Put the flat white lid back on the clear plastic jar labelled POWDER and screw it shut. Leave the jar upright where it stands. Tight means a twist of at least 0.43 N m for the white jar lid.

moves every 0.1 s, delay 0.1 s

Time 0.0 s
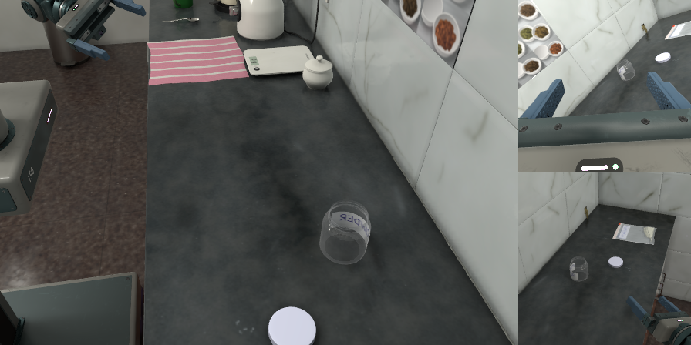C541 R436593458585506447450542424110e378505464

hold
R504503492496503502500
R511508481491508505500
R520515466485514511500
R526520455482520516500
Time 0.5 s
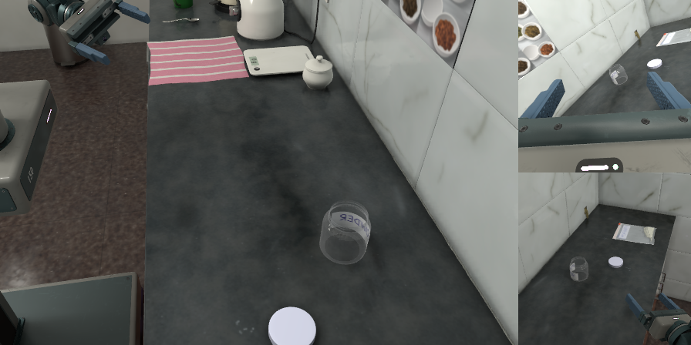C541 R439595453580506441443533425110e380506466

R529524447483524519500
R529525446487526521500
R528526447493526523500
R527526447498527523500
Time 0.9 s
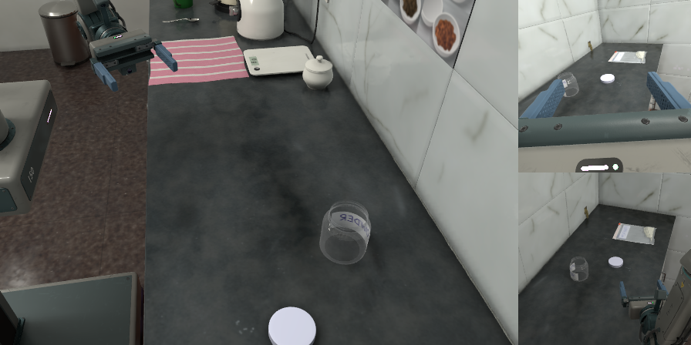C541 R450604432553509416416498446110e396513469

R527527448503526523500
R527527450508525523500
R527527451514523523500
R527528451519521522500
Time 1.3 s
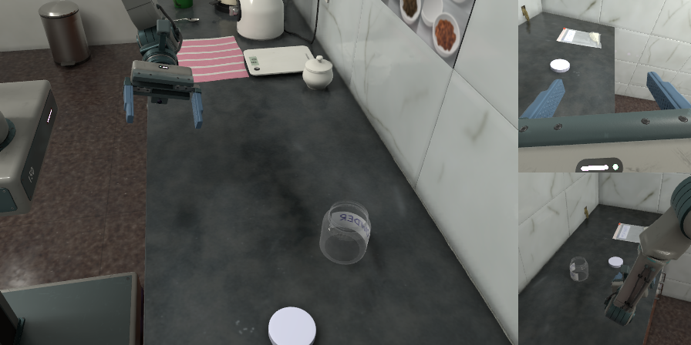C541 R461615411513526404407470479110e415519462

R529529453523517519500
R529529454527513517500
R530529456530509513500
R531529456533505510500
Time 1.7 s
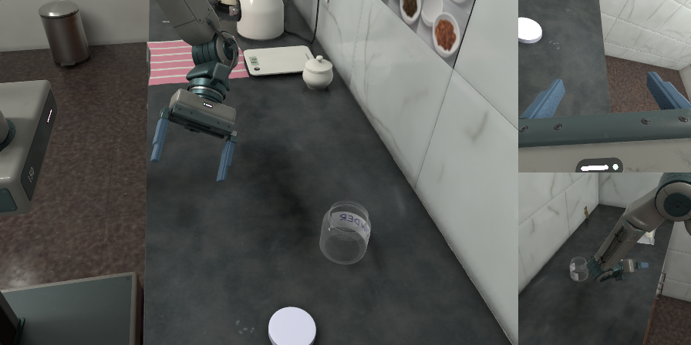C541 R473627392480556419414451487110e431523442

R533529457534500505500
R535529457535496500500
R537528457533492494500
R538527457531488489500
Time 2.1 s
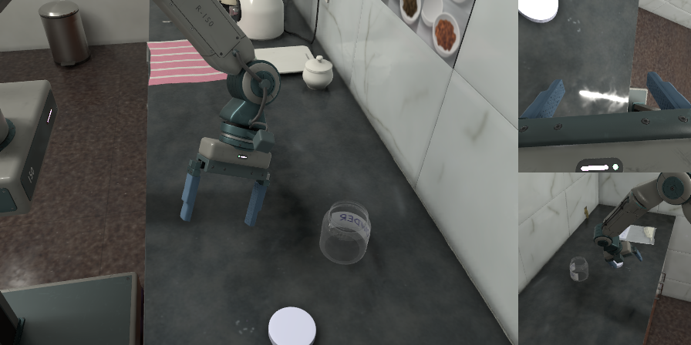C541 R486640374476585454417458464110e438527414

R539526458526485484500
R540525457521482480500
R536521461514483479500
R530516468508486481500
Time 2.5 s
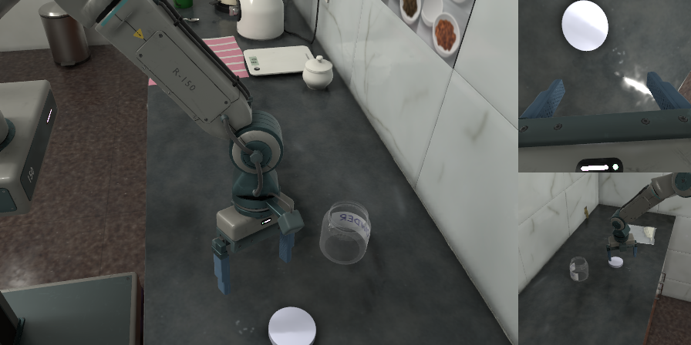C541 R502650356504599483422493438110e436533385

R520510481503490486500
R511506492
R504503500500498497500
hold
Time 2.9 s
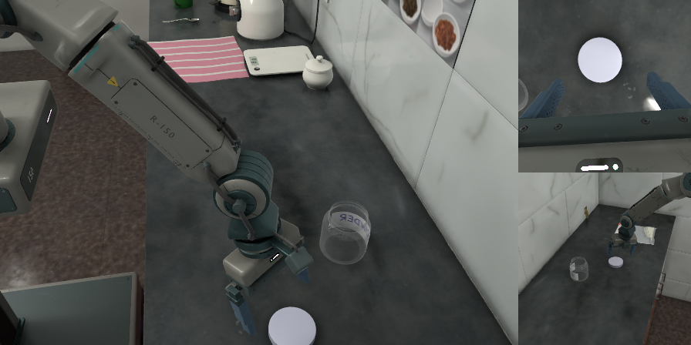C541 R509654348521597489429508430110e432539371

hold
hold
R501501500
R505506498502500503500
R510513496503500507500
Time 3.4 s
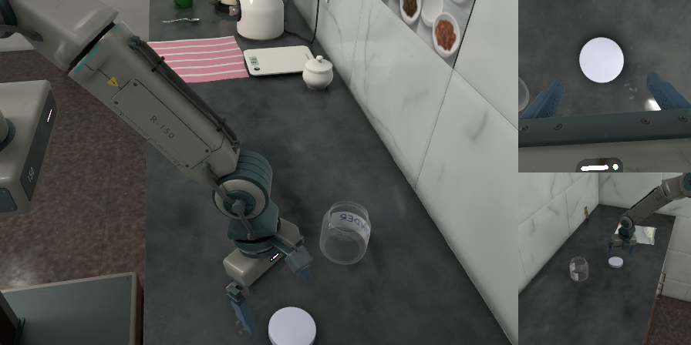C541 R509654349522597489429508430110e432539371

R513521495505500510500
R513524496505500511500
R508523497505500511500
R504520499505500510489
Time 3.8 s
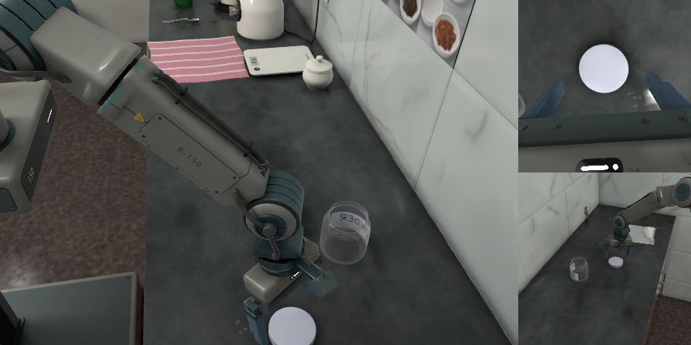C541 R514661347510599495429504430110e438553368

R501518500503500507500
R500516500501500503495
R500511500
R499507500
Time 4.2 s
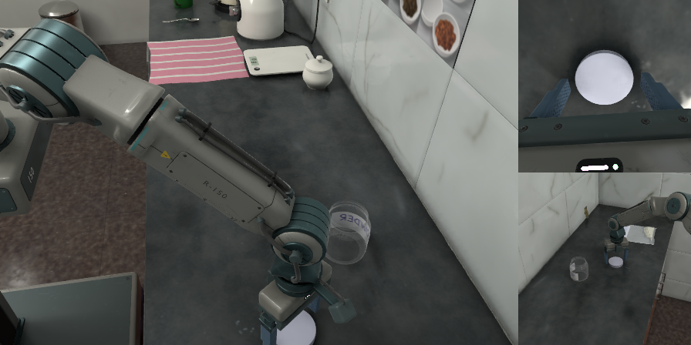C541 R515669347500600500429500430094e443565368

R500503500
R500501500
hold
R500500500500500500460
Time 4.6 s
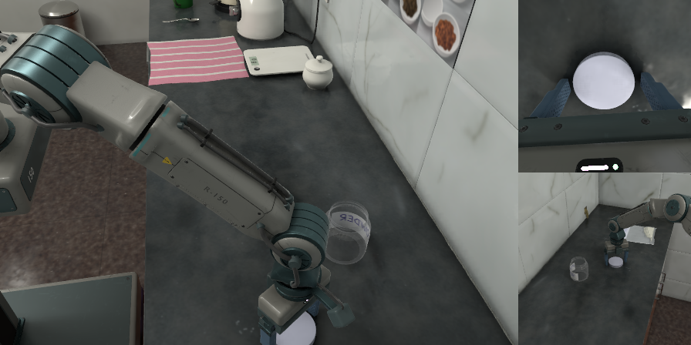C541 R515671347500600500429500430094e443566367

R500500500500500500460
R500500500500500500460
R500499500500500500490
R500499500500500500490
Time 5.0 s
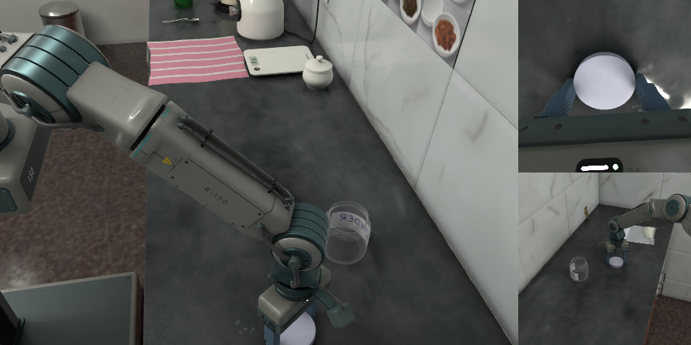C541 R515671347500600500429500430076e443566367

R500499500500500500490
R500500500
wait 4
R500489501500498500500
R501476503500495500500
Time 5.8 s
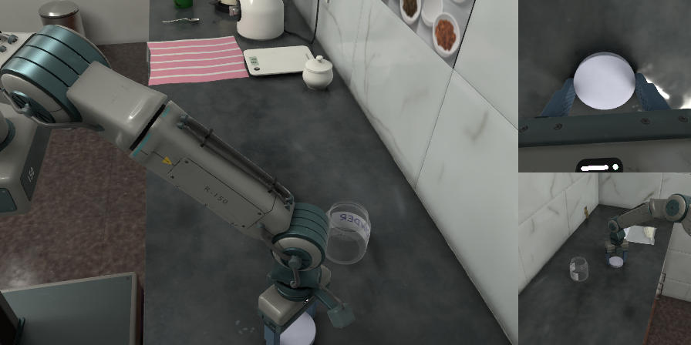C541 R515671347499600500429500430076e443566367

R504461508500491499500
R506455515500488500500
R511453523500487500500
R514458531500487501500
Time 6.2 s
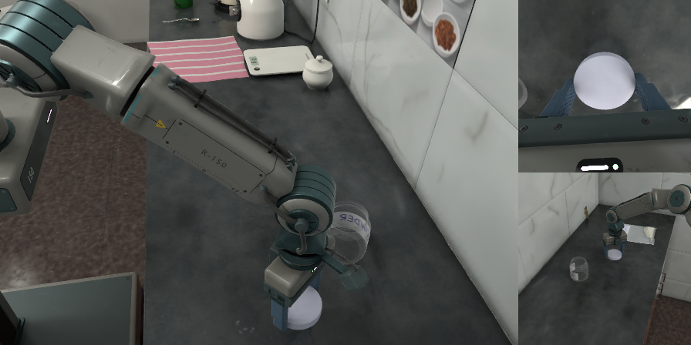C541 R517655351500600500439500421076e441557369

R518465538500486501500
R521472542500486500500
R522479546500486500500
R523486548500486500500
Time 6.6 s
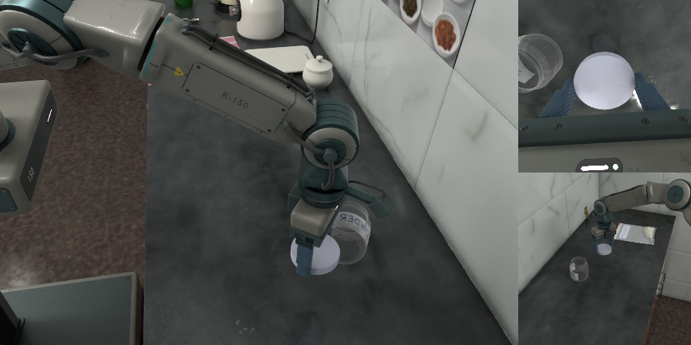C541 R525641366500600500455500410076e443551376

R524494550500486500500
R523500549500486500500
R519504541500488500500
R514506530500490500500
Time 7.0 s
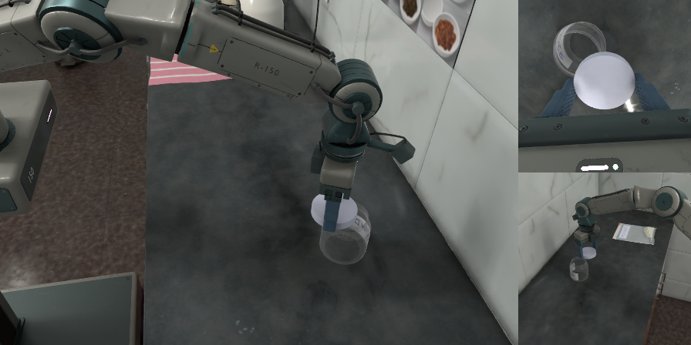C541 R534639386500600500474500403076e449555387

R509505517501494500500
R504502508
R501501502500499500500
hold
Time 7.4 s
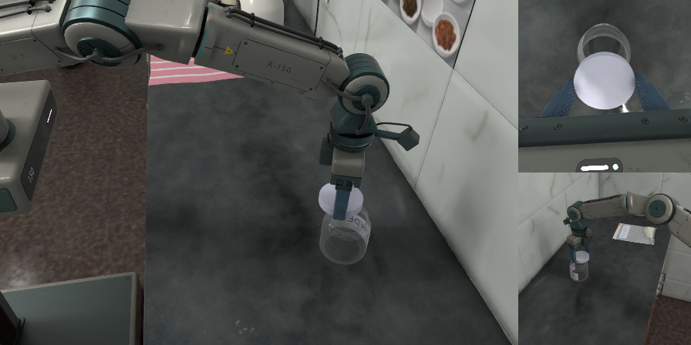C541 R537641393500600500481500402076e452559392

hold
hold
R506502498
R512504497
R512508498
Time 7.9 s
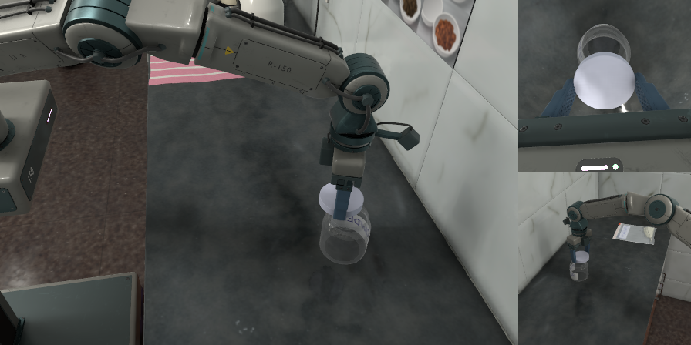C541 R538641392500600500482500402076e453561393

R508509499
R504508499
R502507499
R500507500
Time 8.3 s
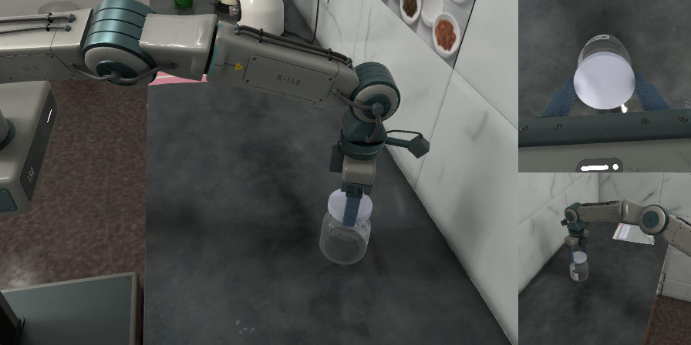C541 R542644392500600500482500402076e456569395

R499506500
R500505500
R501505500
R500505500
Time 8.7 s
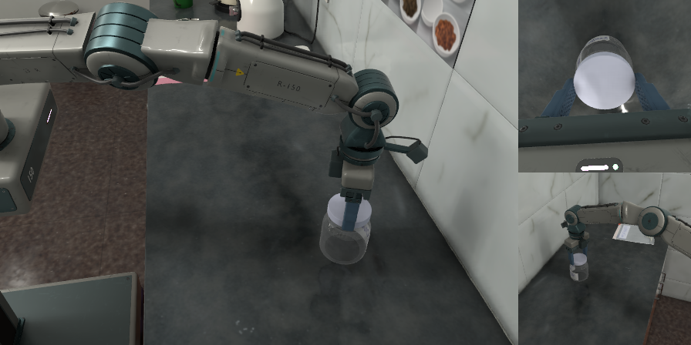C541 R542647391500600500482500402076e456570395

R499505500
R500503500
hold
R500500500
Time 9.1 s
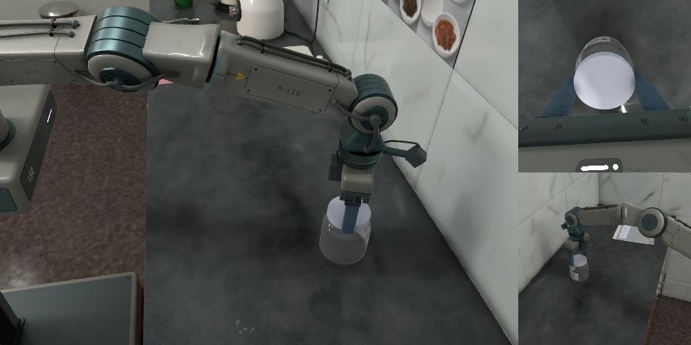C541 R542649392500600500482500402076e456571395

hold
hold
hold
R500500500500501500500
R500503500500506500500
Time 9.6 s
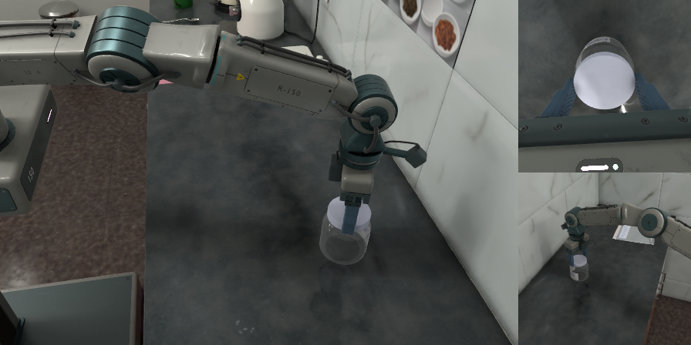C541 R542649392500600500482500402076e456571395

R500506500500513500500
R500509500500526500500
R500512500500538500500
R500514500500546500500
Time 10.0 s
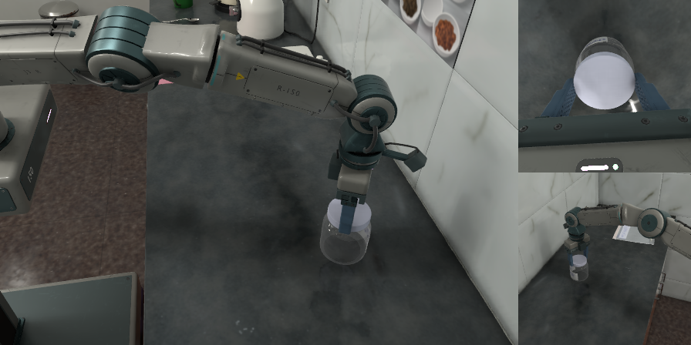C541 R542649392500600500464500407076e456571396

R500517500501549500500
R500520500501549500500
R500522500501549500500
R500524500501550500500
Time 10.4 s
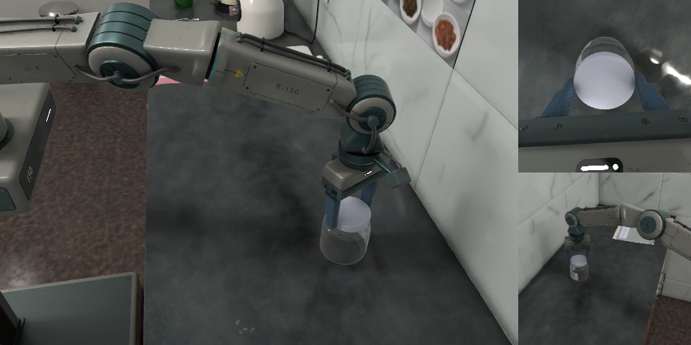C541 R542649392500600500414500448076e457571398

R500525500501550500500
R500526500501550500500
R499526500501550501500
R499526500501550501500
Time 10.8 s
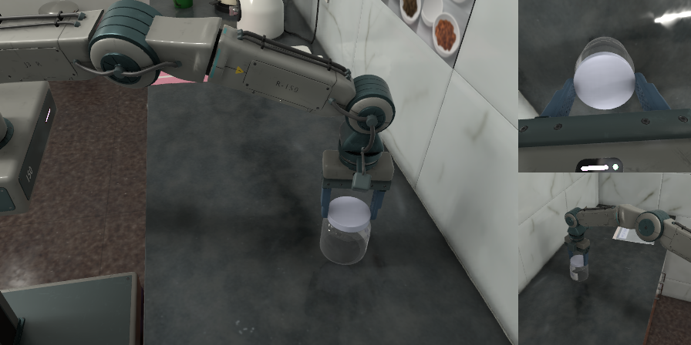C541 R542649392501600499401501515076e457571400

R499526500501550500500
R499526500501550500500
R499526500501550501500
R499526500501550501500
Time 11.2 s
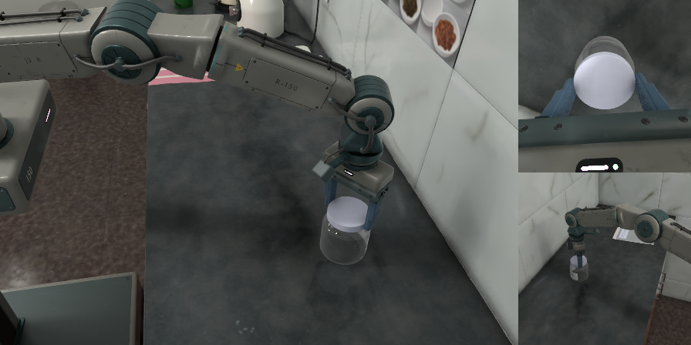C541 R542649392501600500434501575076e457571401

R498526500501550501500
R498527500501550501500
R498526500501550502500
R498527500501550502500
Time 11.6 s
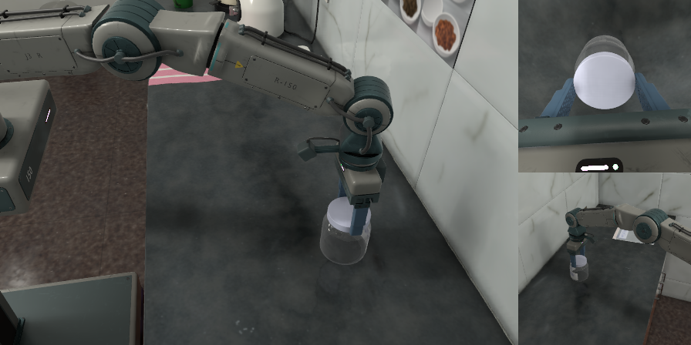C541 R542649391502600500498500600076e458570403

R498527501502551502500
R498527501502551502500
R498527501502550501500
R498527501502550501500
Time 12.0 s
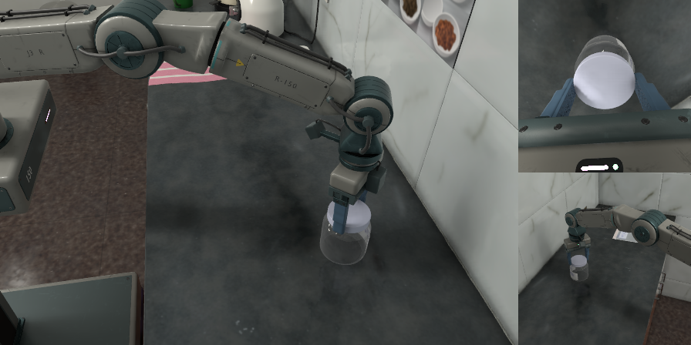C541 R542649391501600499563500578076e458571405

R498527501502550501500
R498527502503550501500
R499527502503550500500
R499527502502550500500
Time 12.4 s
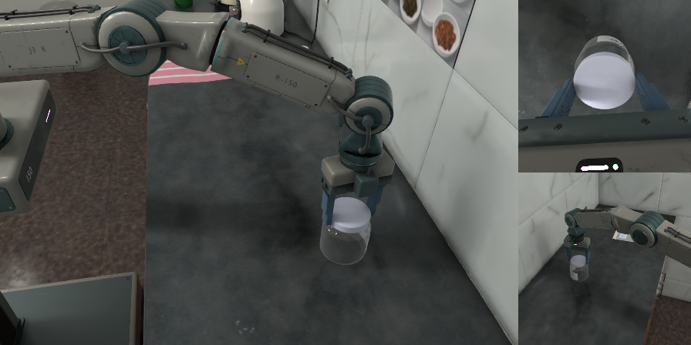C541 R542650391501600498598500520076e458571407

R499527501502550500500
R499527501502550500500
R500527501501551500500
R500527501501549501500
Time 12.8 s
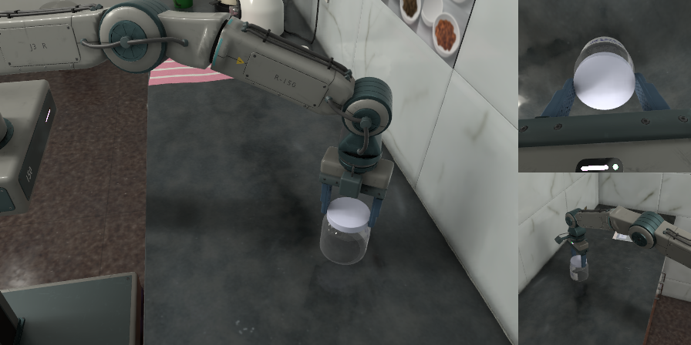C541 R542650391501600500588499452076e459572409

R500527501501546501500
R499527501501540501500
R499527501500532501500
R499528501500524501500
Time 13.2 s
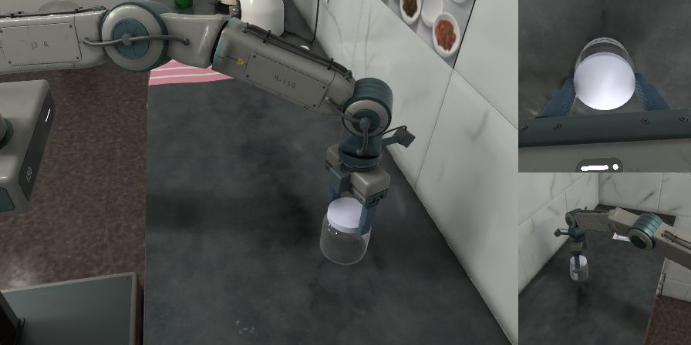C541 R542650391501600500543500410076e459572410

R499528501501518501500
R499528501501515501500
R499528501500513502500
R499529501500512502500
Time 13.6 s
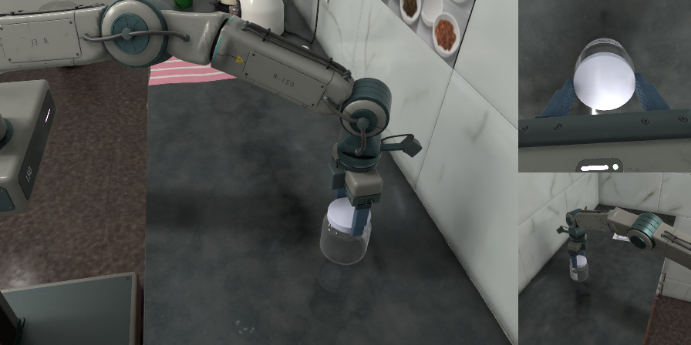C541 R542650391502600500517500401076e459572411

R499529500501511502500
R499529500501511502500
R499528501501509502500
R499528501500507502500
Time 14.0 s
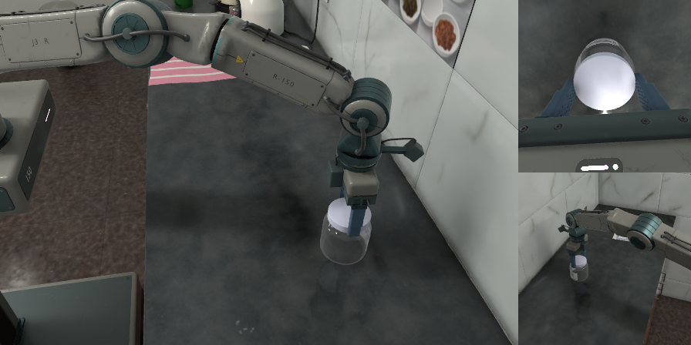C541 R542650391502600500503500400076e459572412

R499528501501505502500
R499528500501505502500
R499528500501505502500
R498528500501506502500
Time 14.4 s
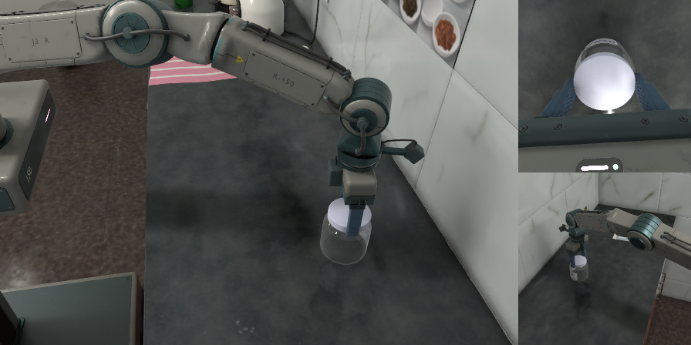C541 R542650391502600500498500400076e459572412

R498528500501506502500
R498528500501506502500
R503503500500500501500
hold
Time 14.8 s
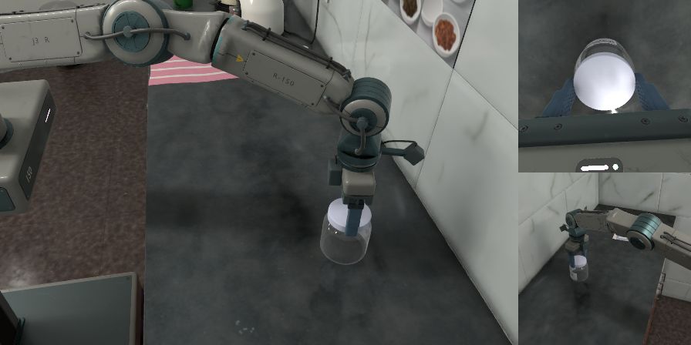C541 R542650391502600499493500400076e459572412

hold
hold
hold
R501501500500500500500
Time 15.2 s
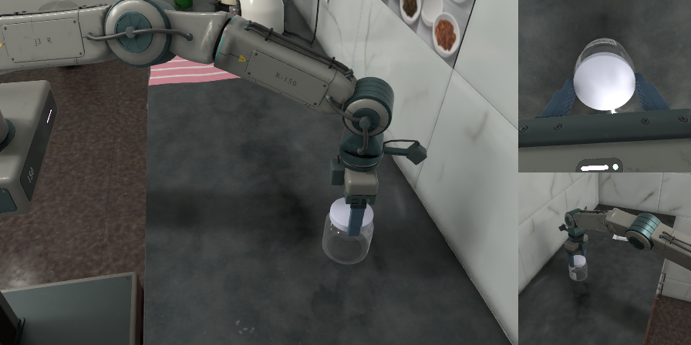C541 R543650392502600499494500400076e459572412

hold
hold
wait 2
R500501500500500500519
hold
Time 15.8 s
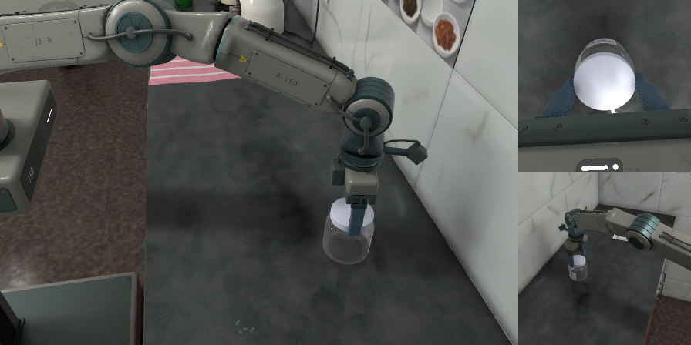C541 R543650392502600499494500400076e459572412

hold
hold
R499495499500500500516
R499486499
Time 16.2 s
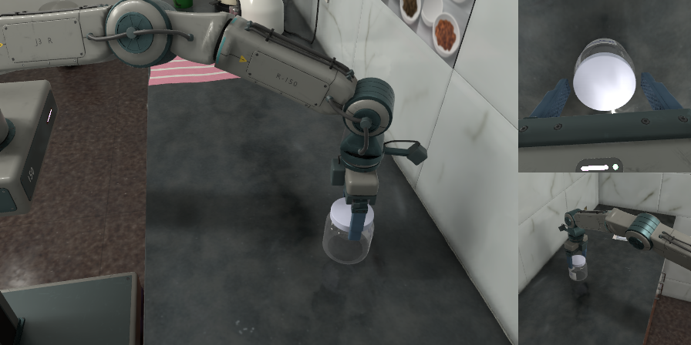C541 R543650392502600499494500400095e459572412

R499476499499498496500
R499468500498494489500
R497463501496490483500
R491464502495489479500
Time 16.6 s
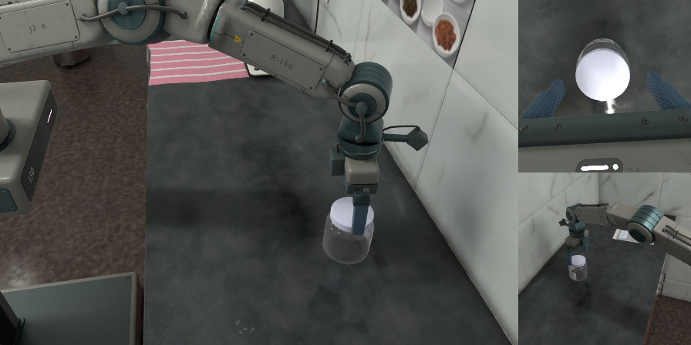C541 R543642391509600499498499400110e456560415

R486467502494490477500
R480469503493490476500
R475471503492491475500
R470476503491492476500
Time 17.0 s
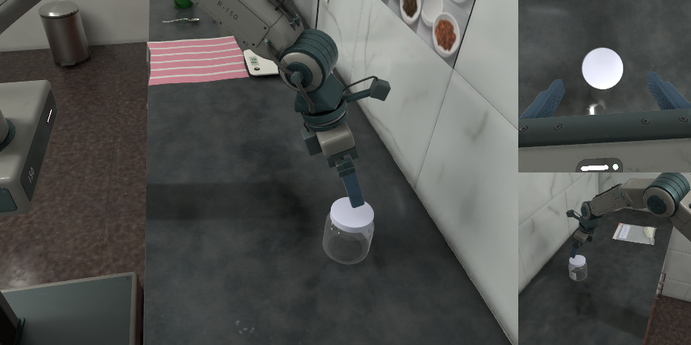C541 R538628392540591494511489401110e442531420

R468480503491493477500
R471484503492494481500
R476487502494496485500e473484463
R487493503497497491500
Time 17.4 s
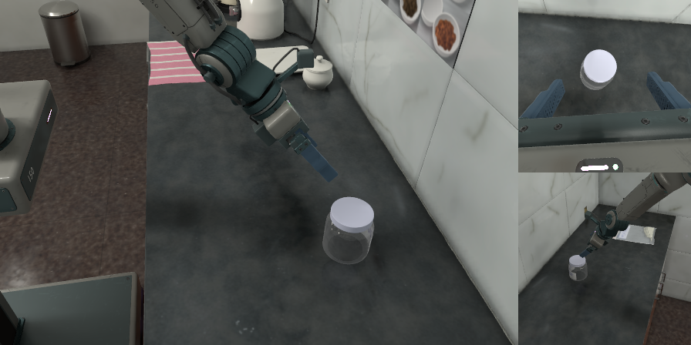C541 R526619394567573489515472405110e424514406

hold
R500501500
hold
hold
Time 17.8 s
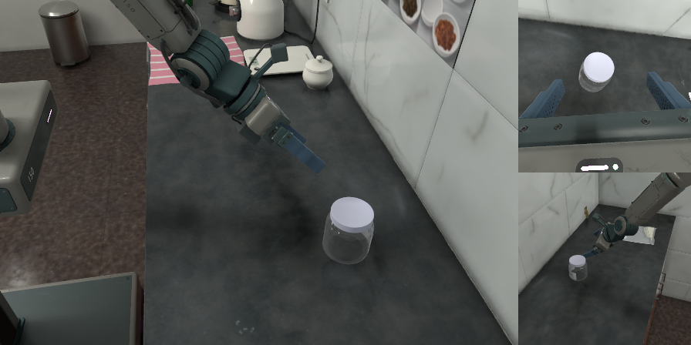C541 R523617394573567489515468406110e421512401

R500500500
hold
hold
hold
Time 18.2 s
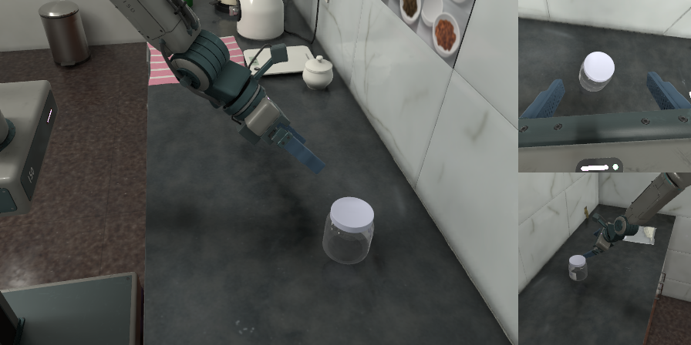C541 R523617394573567489515469406110e421512401

hold
hold
hold
hold
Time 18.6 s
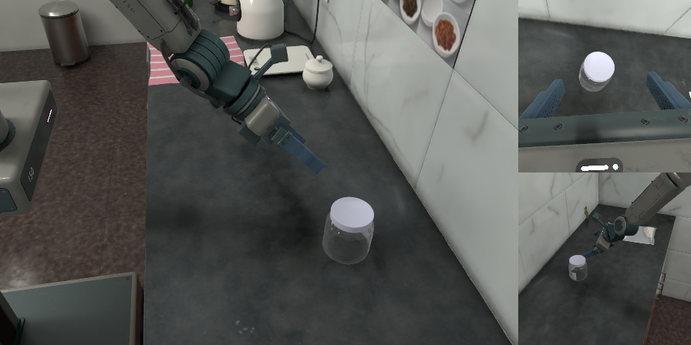C541 R523617394573567489515469406110e421512401

hold
hold
hold
hold
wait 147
done
